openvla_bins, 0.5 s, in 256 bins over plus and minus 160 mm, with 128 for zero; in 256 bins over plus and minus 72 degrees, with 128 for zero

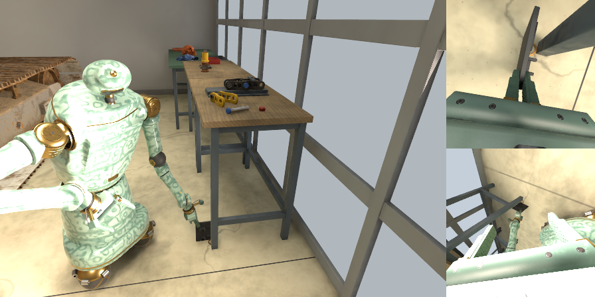R -374 253 969, 46 51 73, -67 74 -11, 100. L -155 471 1638, 34 81 48, 22 42 -88, 8. Base. Camera 1281, 2 -90 -44

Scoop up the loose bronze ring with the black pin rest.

128 128 128 128 128 128 231 129 130 125 128 128 129 1 128 128 128
